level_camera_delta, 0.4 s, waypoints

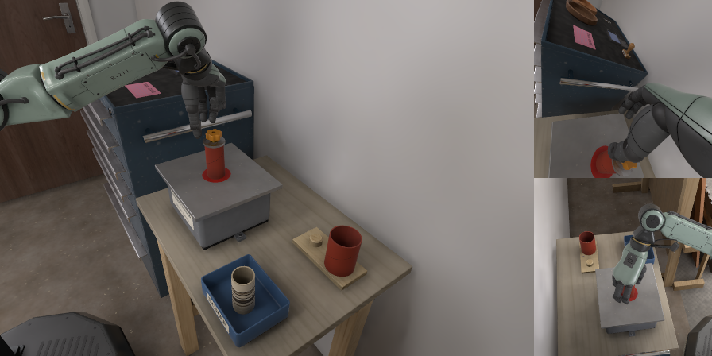R -144 344 724, 1 100 0, 13 0 99, 65, tips 20 15 148, 31 99 150, 8 99 150, -14 49 80. Camera 593, 2 57 82, 100 -3 0

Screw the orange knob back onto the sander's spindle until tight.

R529500458500484501501t500499500i500500500r500500500
